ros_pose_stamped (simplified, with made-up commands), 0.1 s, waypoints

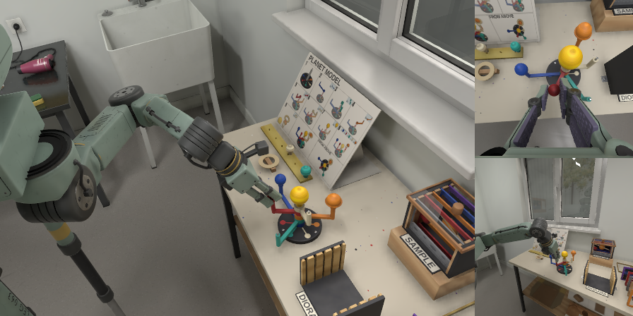R 639 39 120, 52 5 -85, 10 -100 0, 20. Base. Camera 523 -578 801, 7 75 -66, 98 -19 -11
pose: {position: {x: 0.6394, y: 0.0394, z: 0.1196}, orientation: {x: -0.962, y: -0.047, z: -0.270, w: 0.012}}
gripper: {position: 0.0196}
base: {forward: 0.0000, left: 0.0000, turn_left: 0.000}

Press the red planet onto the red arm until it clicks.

pose: {position: {x: 0.6406, y: 0.0383, z: 0.1039}, orientation: {x: -0.965, y: -0.046, z: -0.259, w: 0.014}}
gripper: {position: 0.0105}
base: {forward: 0.0001, left: -0.0002, turn_left: 0.000}
